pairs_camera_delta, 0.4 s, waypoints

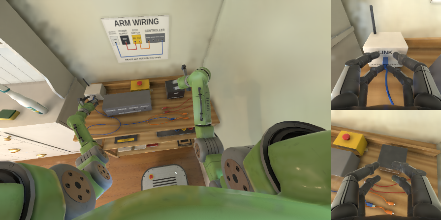R 87 -172 727, -26 -12 96, 92 -33 21, 27, tips 19 -21 146, 18 22 147, -18 22 147, -18 -21 147. L -562 -84 850, -14 -62 77, 99 -9 11, 28, tips 18 22 147, 18 -22 147, -18 -11 147, -18 9 146. Base. Camera 739, 0 -53 -85

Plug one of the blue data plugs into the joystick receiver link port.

R: position x=+0 y=+1 z=-1 rotation rx=+0.1 ry=+0.0 rz=+0.0 grip=-1 thumb thumb_x=+0 thumb_y=+0 thumb_z=+0 index index_x=+0 index_y=+0 index_z=-1 middle middle_x=+0 middle_y=+0 middle_z=+0 ring ring_x=+0 ring_y=+0 ring_z=+0 | L: position x=+0 y=+1 z=-2 rotation rx=+0.5 ry=-0.1 rz=+0.1 grip=+1 index index_x=+0 index_y=+0 index_z=+0 middle middle_x=+0 middle_y=+3 middle_z=+0 ring ring_x=+0 ring_y=-3 ring_z=-1 | base forward=+0 left=+0 turn_left=+0.0
